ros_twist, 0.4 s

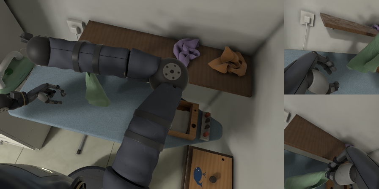R 490 -13 1272, 6 -10 -99, 94 -32 9, 0, tips 16 39 125, 22 50 126, 7 49 127, -10 43 56, -22 42 51. L 437 149 1024, 6 -80 -60, -100 -7 -2, 25, tips 15 -27 124, 24 -67 125, 7 -67 126, -10 -40 66, -21 -39 60. Base. Camera 120 -253 1833, 47 5 -88, 22 -97 7

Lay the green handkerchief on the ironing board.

right_twist: {linear: {x: 0.020, y: 0.004, z: 0.008}, angular: {x: -0.03, y: 0.05, z: -0.31}}
right_gripper: {position: 0.000}
right_thumb: {thumb_x: 0.000, thumb_y: 0.000, thumb_z: 0.000}
right_index: {index_x: 0.000, index_y: 0.000, index_z: 0.000}
right_middle: {middle_x: 0.000, middle_y: 0.000, middle_z: 0.000}
right_ring: {ring_x: 0.000, ring_y: 0.000, ring_z: 0.000}
right_little: {little_x: 0.000, little_y: 0.000, little_z: 0.000}
left_twist: {linear: {x: 0.008, y: -0.049, z: 0.018}, angular: {x: -0.25, y: -0.02, z: 0.45}}
left_gripper: {position: 0.025}
left_thumb: {thumb_x: 0.000, thumb_y: 0.000, thumb_z: 0.000}
left_index: {index_x: 0.000, index_y: 0.000, index_z: 0.000}
left_middle: {middle_x: 0.000, middle_y: 0.000, middle_z: 0.000}
left_ring: {ring_x: 0.000, ring_y: 0.000, ring_z: 0.000}
left_little: {little_x: 0.000, little_y: 0.000, little_z: 0.000}
cmd_vel: {linear: {x: 0.000, y: 0.000}, angular: {z: 0.000}}
